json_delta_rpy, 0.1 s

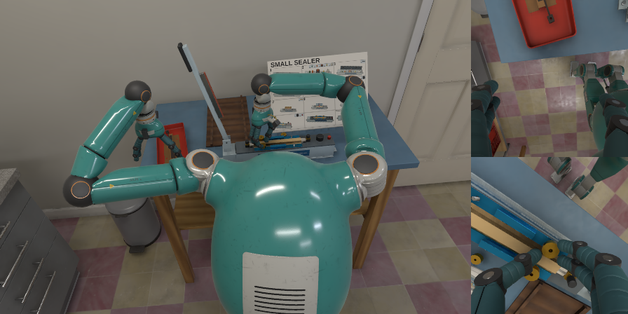R 358 65 99, -2 0 -100, -73 68 2, 19, tips 0 -19 145, 12 18 147, -12 17 147. L 184 404 173, 0 0 -100, 0 -100 0, 126, tips 0 75 145, 12 -74 147, -12 -74 147. Base. Camera -548 11 826, 74 13 -66, 11 -99 -8

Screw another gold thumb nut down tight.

{"right": {"position": {"x": -0.6, "y": 0.1, "z": -0.3}, "rotation": {"roll": 0.0, "pitch": -0.1, "yaw": 12.4}, "grip": 0.19}}
